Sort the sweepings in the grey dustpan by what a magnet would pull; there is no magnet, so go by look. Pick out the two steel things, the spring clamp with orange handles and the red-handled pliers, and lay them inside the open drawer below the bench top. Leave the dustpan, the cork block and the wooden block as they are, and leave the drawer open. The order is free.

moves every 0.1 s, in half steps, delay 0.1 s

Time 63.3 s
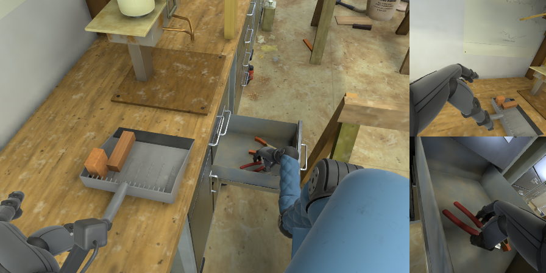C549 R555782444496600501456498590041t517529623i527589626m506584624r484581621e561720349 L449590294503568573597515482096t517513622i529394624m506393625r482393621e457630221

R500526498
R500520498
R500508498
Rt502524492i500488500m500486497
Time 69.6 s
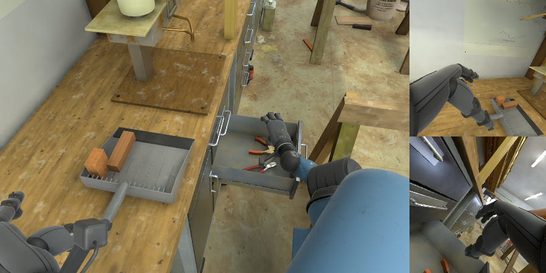C549 R552720444492574566491433574072t517503624i528591625m506591625r483591621e619701343 L449590294503568573597515482096t517513622i529394624m506393625r482393621e457630221

hold
hold
hold
hold
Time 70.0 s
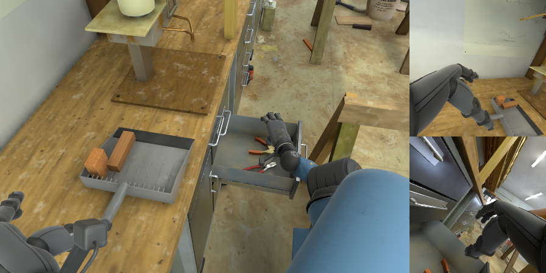C549 R552720444492574566491433574072t517503624i528591625m506591625r483591621e619701343 L449590294503568573597515482096t517513622i529394624m506393625r482393621e457630221

done
